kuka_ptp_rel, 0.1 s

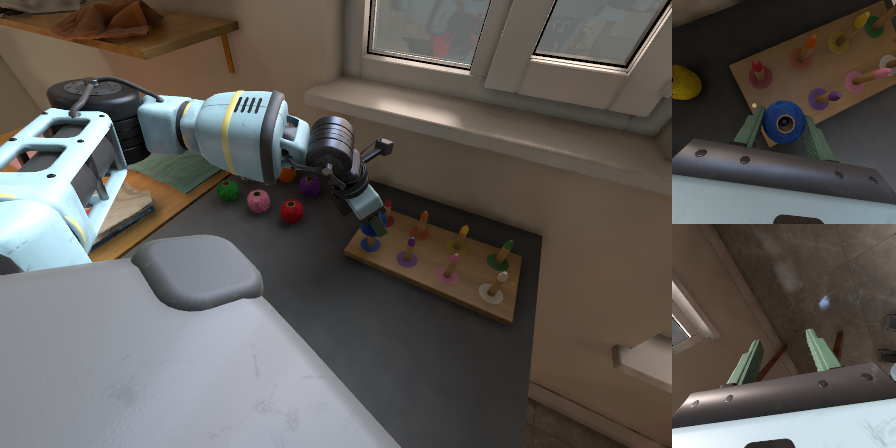R joints 88 84 -121 132 -2 -47 5, 312 -376 655, 48 0 -87, -87 1 -48, 60. L joints 113 67 -94 115 -110 59 32, 536 309 838, 40 -16 -90, -35 -94 1, 51. Torso joints 361. Base. Head 46 46. Camera 186 58 1263, 49 50 -72, 72 -70 0

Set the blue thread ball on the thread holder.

L: PTP_REL {A1 -0.23, A2 -0.06, A3 -0.07, A4 -0.08, A5 -0.23, A6 -0.21, A7 0.07}
L: GRIP(48.1)
